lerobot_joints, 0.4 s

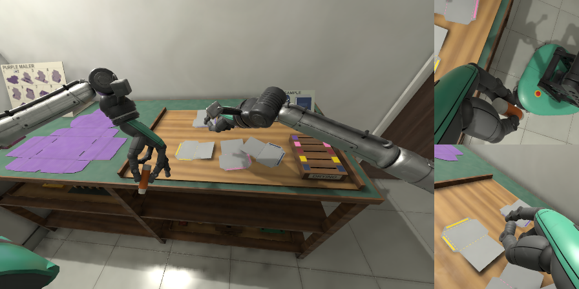R joints 87 16 -75 92 55 -51 47, 549 171 891, -2 37 -93, 79 57 22, 0, tips 33 78 95, 29 110 121, 5 40 64, -10 38 59, -22 37 55. L joints 65 81 -44 115 115 -98 10, 348 283 905, -73 -5 -68, -58 57 58, 12, tips 15 -31 124, 21 -59 126, 4 -58 125, -15 -116 120, -15 -29 89. Torso joints 158. Base. Head 18 29. Camera 191 28 1204, 69 27 -67, 30 -95 -7
{"right_j1.pos": 87.4, "right_j2.pos": 15.9, "right_j3.pos": -75.2, "right_j4.pos": 92.5, "right_j5.pos": 55.3, "right_j6.pos": -51.3, "right_j7.pos": 46.7, "right_grip.pos": 0, "right_thumb_x.pos": 32.6, "right_thumb_y.pos": 77.8, "right_thumb_z.pos": 94.6, "right_index_x.pos": 29.0, "right_index_y.pos": 109.9, "right_index_z.pos": 121.3, "right_middle_x.pos": 5.2, "right_middle_y.pos": 40.1, "right_middle_z.pos": 64.0, "right_ring_x.pos": -9.6, "right_ring_y.pos": 37.9, "right_ring_z.pos": 58.8, "right_little_x.pos": -21.7, "right_little_y.pos": 37.2, "right_little_z.pos": 54.9, "left_j1.pos": 64.7, "left_j2.pos": 81.3, "left_j3.pos": -43.9, "left_j4.pos": 114.7, "left_j5.pos": 115.1, "left_j6.pos": -98.2, "left_j7.pos": 10.5, "left_grip.pos": 12, "left_thumb_x.pos": 15.2, "left_thumb_y.pos": -31.3, "left_thumb_z.pos": 123.9, "left_index_x.pos": 21.4, "left_index_y.pos": -58.9, "left_index_z.pos": 126.4, "left_middle_x.pos": 4.3, "left_middle_y.pos": -57.6, "left_middle_z.pos": 125.2, "left_ring_x.pos": -14.7, "left_ring_y.pos": -115.5, "left_ring_z.pos": 120.4, "left_little_x.pos": -15.5, "left_little_y.pos": -28.7, "left_little_z.pos": 88.5, "t1.pos": 158.3, "forward.pos": 0.0, "left.pos": 0.0, "turn_left.pos": 0.0, "pan.pos": 18.1, "tilt.pos": 29.3}

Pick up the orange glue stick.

{"right_j1.pos": 87.2, "right_j2.pos": 1.2, "right_j3.pos": -85.3, "right_j4.pos": 78.8, "right_j5.pos": 43.6, "right_j6.pos": -47.0, "right_j7.pos": 42.2, "right_grip.pos": 0, "right_thumb_x.pos": 32.5, "right_thumb_y.pos": 77.7, "right_thumb_z.pos": 94.7, "right_index_x.pos": 28.9, "right_index_y.pos": 110.3, "right_index_z.pos": 121.0, "right_middle_x.pos": 5.2, "right_middle_y.pos": 39.7, "right_middle_z.pos": 64.0, "right_ring_x.pos": -9.7, "right_ring_y.pos": 38.0, "right_ring_z.pos": 58.7, "right_little_x.pos": -22.1, "right_little_y.pos": 36.8, "right_little_z.pos": 55.5, "left_j1.pos": 62.0, "left_j2.pos": 95.3, "left_j3.pos": -44.4, "left_j4.pos": 123.3, "left_j5.pos": 114.6, "left_j6.pos": -92.8, "left_j7.pos": -10.6, "left_grip.pos": 0, "left_thumb_x.pos": 16.9, "left_thumb_y.pos": -43.8, "left_thumb_z.pos": 120.5, "left_index_x.pos": 20.6, "left_index_y.pos": -50.7, "left_index_z.pos": 123.9, "left_middle_x.pos": 4.1, "left_middle_y.pos": -52.9, "left_middle_z.pos": 123.3, "left_ring_x.pos": -14.8, "left_ring_y.pos": -115.7, "left_ring_z.pos": 120.3, "left_little_x.pos": -15.4, "left_little_y.pos": -28.6, "left_little_z.pos": 88.4, "t1.pos": 158.5, "forward.pos": 0.0, "left.pos": 0.2, "turn_left.pos": 0.0, "pan.pos": 18.0, "tilt.pos": 29.3}
